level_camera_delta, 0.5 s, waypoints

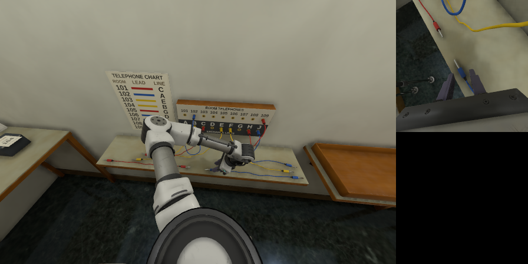R 95 641 366, -45 87 21, 41 -1 91, 34. Base. Camera 689, 0 71 70, 100 0 0

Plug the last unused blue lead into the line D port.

R494534501500497500500 B500500500
